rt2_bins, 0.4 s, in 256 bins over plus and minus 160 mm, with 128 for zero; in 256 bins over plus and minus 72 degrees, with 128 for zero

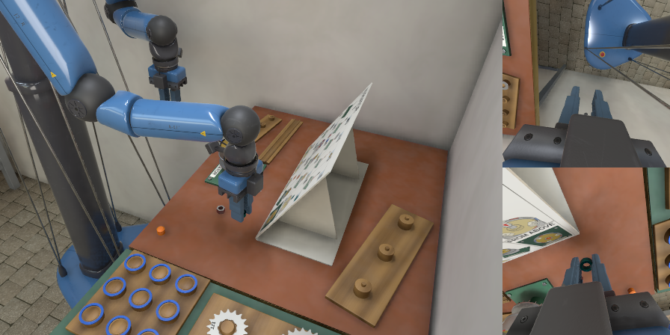R 542 -204 80, 1 0 -100, -29 -96 0, 20. L 215 109 116, 0 0 -100, -99 10 0, 24. Base. Camera 752 -804 704, -24 75 -62, 95 31 1

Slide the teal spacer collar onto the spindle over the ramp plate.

0 101 191 161 128 128 147 255 128 128 128 128 128 128 190 128 128 128
